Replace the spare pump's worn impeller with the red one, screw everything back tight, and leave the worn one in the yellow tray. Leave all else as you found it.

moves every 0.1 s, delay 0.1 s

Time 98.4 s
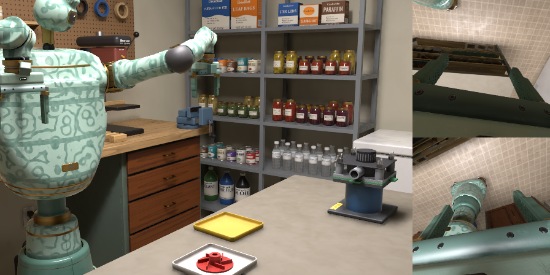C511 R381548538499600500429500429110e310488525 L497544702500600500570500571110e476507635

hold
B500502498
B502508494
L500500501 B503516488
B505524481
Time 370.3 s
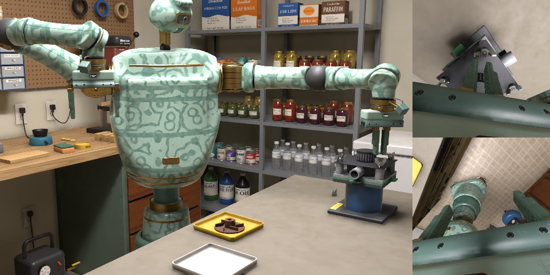C511 R419548575500600501402500480110e352488603 L626577584500600500400500503000e596524650

hold
hold
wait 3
L500504500
L501509500
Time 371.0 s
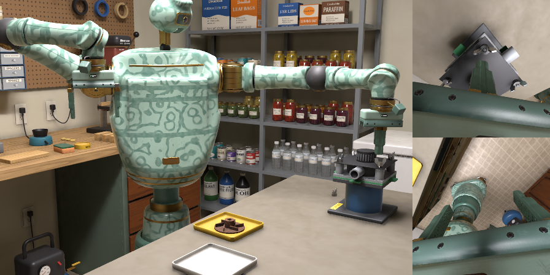C511 R419548575500600501402500480110e352488603 L626577584500600500400500505000e596524650

L502508500
L503504499
L505501498
L508500495
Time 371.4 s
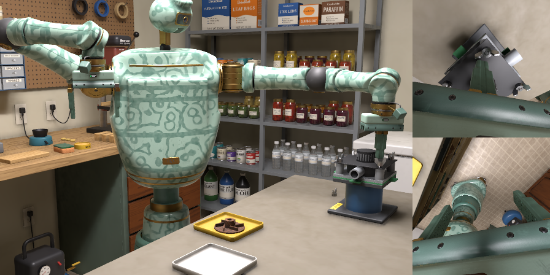C511 R419548575500600501402500480110e352488603 L627580584500600500400500505000e595525649

L509500489
L507500483
L500500481
L493500480
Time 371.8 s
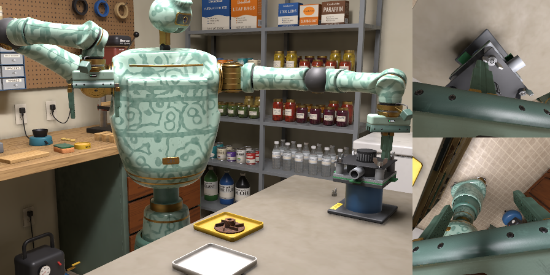C511 R419548575500600501402500480110e352488603 L630580579500600500400500505000e591525639

L486499485
L481499492
L479499502
L481499510
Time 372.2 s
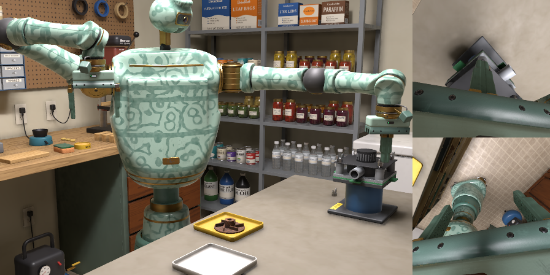C511 R419548575499600501402500480110e352488603 L624581574500600500400500505000e592525640

L488499518
L496500521
L505500520
L513500517
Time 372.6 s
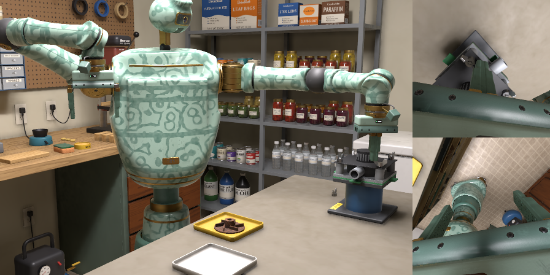C511 R419548575500600501402500480110e352488603 L620581580501600499400501505000e596526650

L518500509
L521500501
L520500492
L514500485
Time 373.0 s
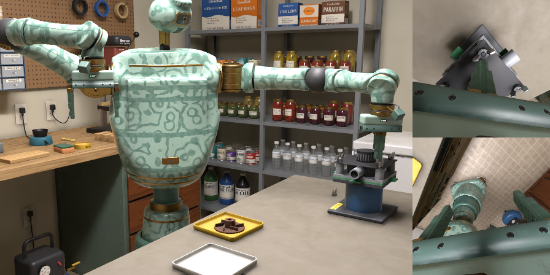C511 R419548575500600501402500480110e352488603 L628581583500600500400500505000e594525646

L505500481
L496499480
L488499482
L482500488
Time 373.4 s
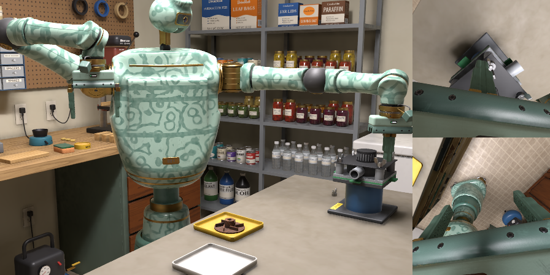C511 R419548575499600501402500480110e352488603 L629581576500600500400500505000e590525637

L480500498
L479499506
L484499515500500501500
L492500520
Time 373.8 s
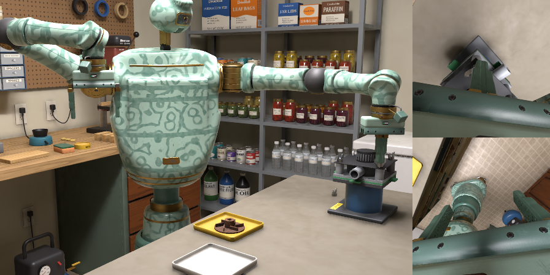C511 R419548575500600501402500480110e352488603 L621581576501600500400501505000e594526644

L502500521
L510500519
L517499512
L520500504
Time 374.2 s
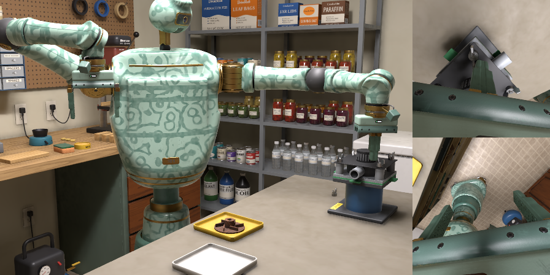C511 R419548575500600501402500480110e352488603 L623581583500600500400500505000e596526650

L520500495
L516500487
L508500482
L500499480
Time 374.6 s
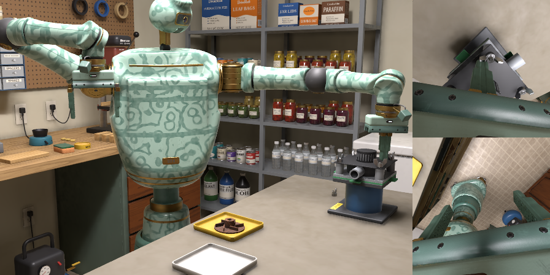C511 R419548575499600501402500480110e352488603 L630581581499600500400499505000e592525640

L491499481
L484500486
L480500495
L479500503
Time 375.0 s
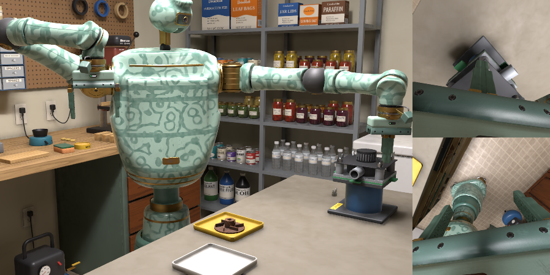C511 R419548575499600501402500480110e352488603 L626581574500600501400500505000e591526638

L482499511
L489499518
L499500521
L507500520
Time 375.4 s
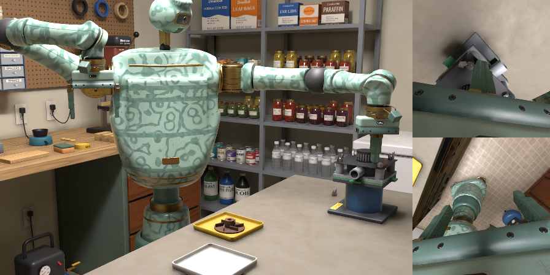C511 R419548575500600501402500480110e352488603 L620581579501600500400501506000e595526648

L515500515
L519500508
L520500499
L519500490
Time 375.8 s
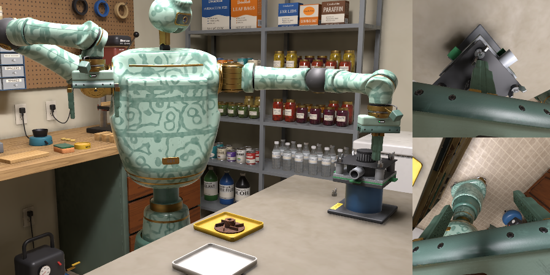C511 R419548575500600501402500480110e352488603 L626581584500600500400500505000e595526648

L512500483
L503499480
L494499481
L487500484
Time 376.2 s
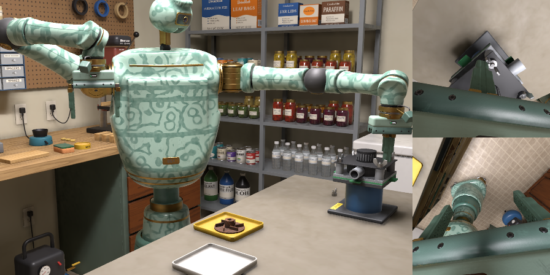C511 R419548575499600501402500480110e352488603 L630581577500600500400500505000e590526637

L482500491
L479499500
L480499508
L486499516
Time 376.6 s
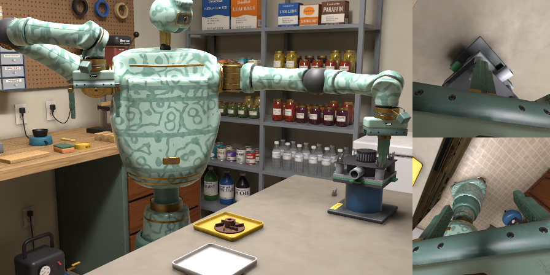C511 R419548575499600501402500480110e352488603 L622581574500600500400500505000e593526642

L495500521
L502500521
L503500514
L502500506
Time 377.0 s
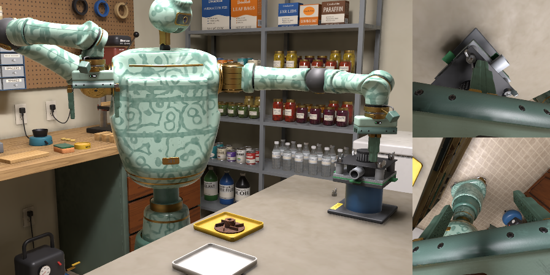C511 R419548575500600501402500480110e352488603 L621581582500600500400500505000e596526651

hold
hold
hold
hold
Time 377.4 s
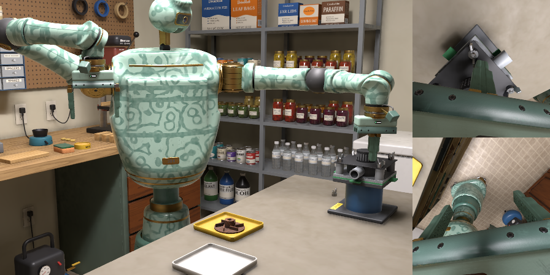C511 R419548575500600501402500480110e352488603 L621582583500600500400500505000e596526651

hold
L501499501
hold
hold
hold
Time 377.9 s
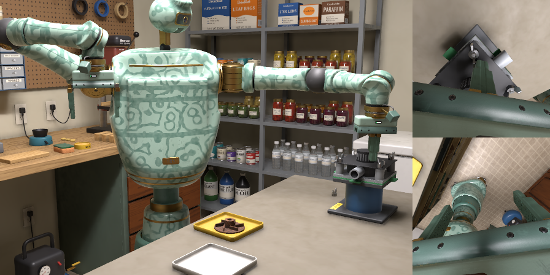C511 R419548575500600501402500480110e352488603 L621582583500600500400500505000e596526651

L500495499
L499491498
L499491498
L501494498500501500520
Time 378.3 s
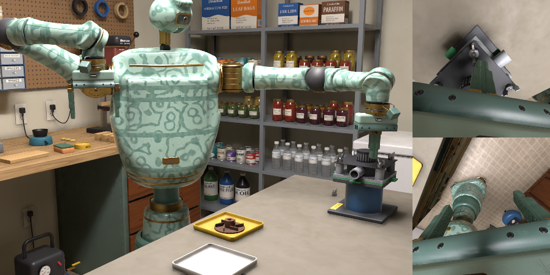C511 R419548575500600501402500480110e352488603 L621579582500600500400500505000e596525650

L504497497
L506498495500501500500
L508499495500501500500
L507500495
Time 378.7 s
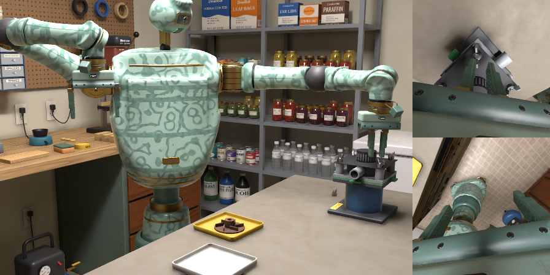C511 R419548575500600501402500480110e352488603 L624578580500600500400500507020e595524646

L505500496500501499500
L503500497
L502503499
L501507501
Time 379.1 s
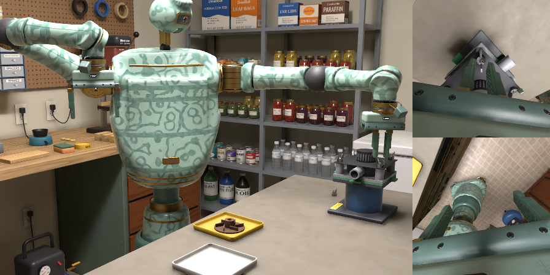C511 R419548575500600501402500480110e352488603 L625579579500600500400500508020e593525644

L500509501
L500509500500503500500
L500505500500517500500
L500501500499531500500
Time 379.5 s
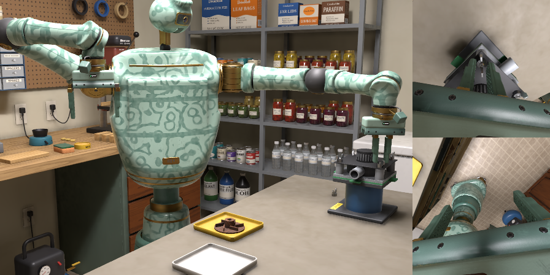C511 R419548575500600501402500480110e352488603 L625582579500600500402500518020e593526644

L500499501499538501500
L500500501500539500500
L500500501500534500500
L501500501500529500500
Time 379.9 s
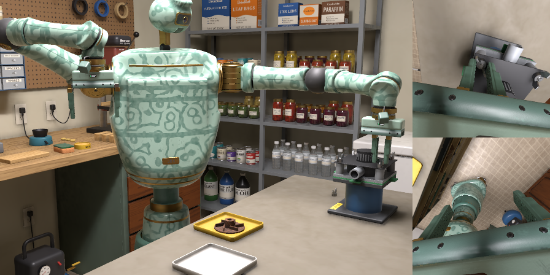C511 R419548575500600501402500480110e352488603 L625582579500600500426500567020e593525644

L501500501500527500500
L501499501500527500500
L501499501500527500500
L501499500499527500500
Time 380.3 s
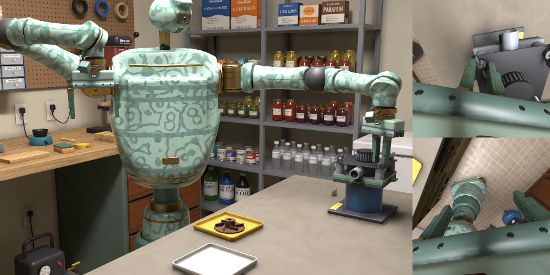C511 R419548575500600501402500480110e352488603 L625582579500600500459500591021e593525644

L501499500499526500500
L501499501500526500500
L501499501500527500500
L501499501500526500500
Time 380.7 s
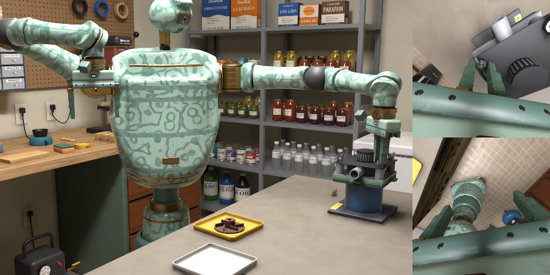C511 R419548575500600501402500480110e352488603 L625582579500600500496500600022e593524644

L501499500500520499500
L500500501500498500500
hold
hold
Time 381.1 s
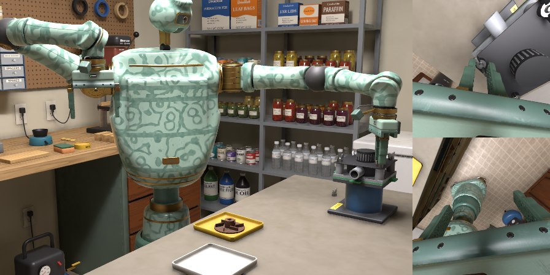C511 R419548575500600501402500480110e352488603 L625583579499600500503500600020e593524644

hold
hold
L500499500500500500507
hold
hold
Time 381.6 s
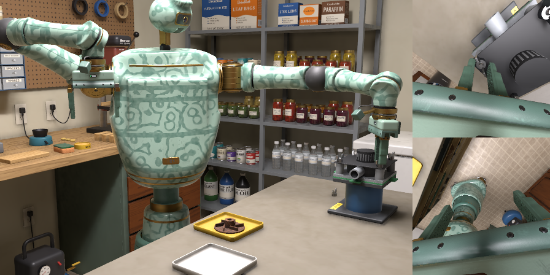C511 R419548575500600501402500480110e352488603 L625582579500600500503500600027e593524644

L499494501
L499486501500500500527
L498478509500491500500
L496472520500478500500
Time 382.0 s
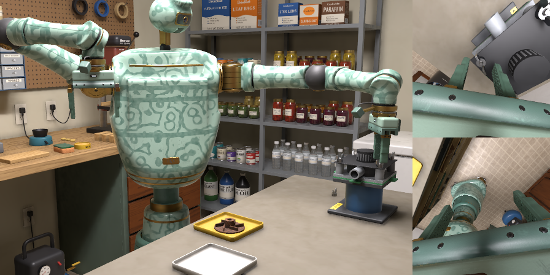C511 R419548575500600501402500480110e352488603 L625579579500600500502500600054e594522646

L494475532501465500500
L492482540501455500500
L490489543501450500500
L490494544501449500500
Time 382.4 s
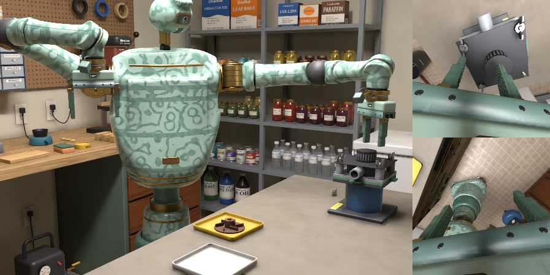C511 R419548575500600501402500480110e352488603 L622569593500600500448501585054e599521665

L490499544501450501500
L490503545501449501500
L490509545501448500500
L490514544501450500500
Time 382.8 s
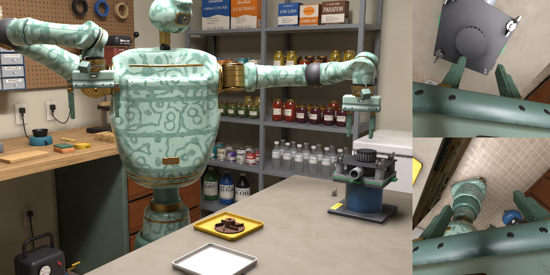C511 R419548575500600501402500480110e352488603 L618569612500600499403500526054e599524684

L490522545501450501500
Re500500500 L491530544501450501500e488511543
L492539539501455500500e487513537
Re500500500 L493546533501463500500e488514530
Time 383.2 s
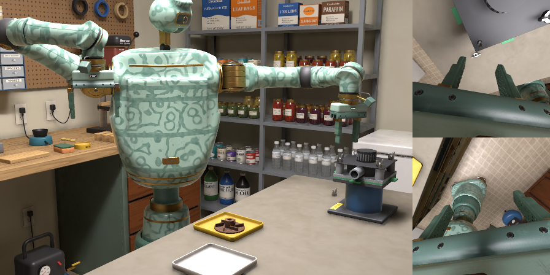C511 R419548575500600501402500480110e352488603 L614581631500600500412500453054e595528703

L494552526501471500500e490512520
L496554519500478500500e493511512
L497554513500486500500e497509504
L499551507500493500500e501507496
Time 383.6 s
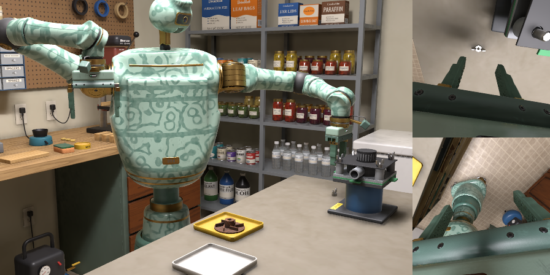C511 R419548575500600501402500480110e352488603 L612604641500600500437500423054e592533708

L500539502499497499500e504501491
L500525501e504496492
L500512501
hold
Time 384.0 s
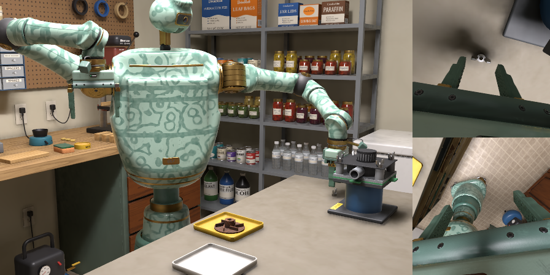C511 R419548575500600501402500480110e352488603 L611619642500600500440500420054e593532705

hold
hold
L500500500
L500502500
L500508500500501500500e503496494
